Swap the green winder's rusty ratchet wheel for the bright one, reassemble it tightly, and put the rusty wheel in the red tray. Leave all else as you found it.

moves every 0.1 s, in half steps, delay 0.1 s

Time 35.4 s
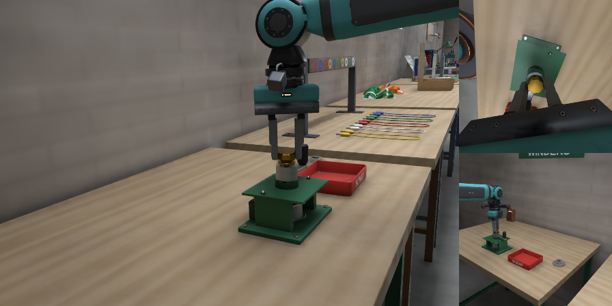C513 R524543426500600499401500487031

R502496498500370500500
R503496497500370500500
R504494499500370500500
R504494499500368500500
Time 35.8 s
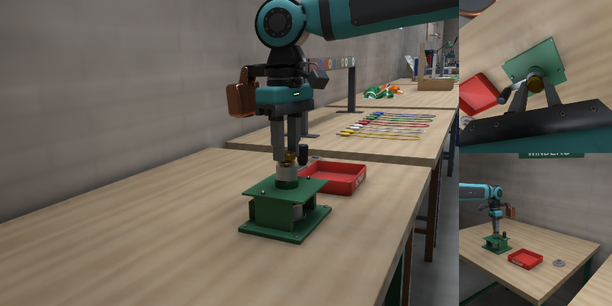C513 R524543426500600500442500418031

R504494499500368500500
R504494499500370500500
R504494499500370500500
R504494499500370500500
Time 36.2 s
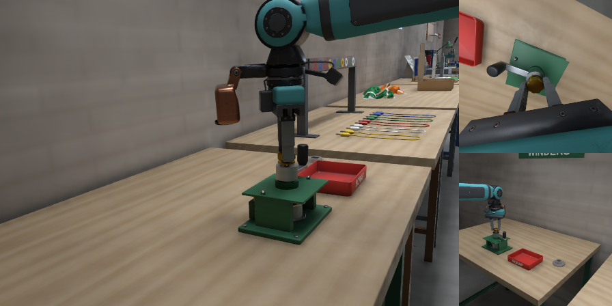C513 R524543426500600500521500402031

R504494499500370500500
R504492499500370500500
R502492500500370500500
R502492500500368500500
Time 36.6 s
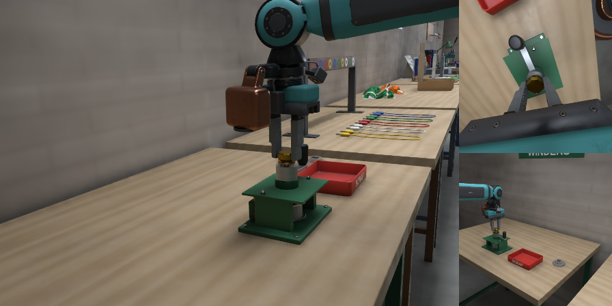C513 R524543426500600500586500450031

R502492500500372500500
R502492500500386500500
R502492500500406500500
R502492500500440500500
